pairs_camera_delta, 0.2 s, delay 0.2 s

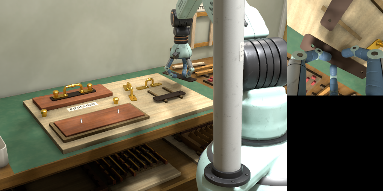R 161 -78 1467, 4 94 33, -64 -22 73, 30, tips 0 -18 128, 25 10 132, -23 8 131. Base. Camera 575, 2 -92 -40

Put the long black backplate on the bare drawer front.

position x=-61 y=+7 z=-68 rotation rx=+0.2 ry=-15.9 rz=-5.7 grip=-15 thumb thumb_x=+0 thumb_y=+0 thumb_z=+0 index index_x=-12 index_y=-3 index_z=-6 middle middle_x=+10 middle_y=-1 middle_z=-4 | base forward=+0 left=+0 turn_left=+0.0
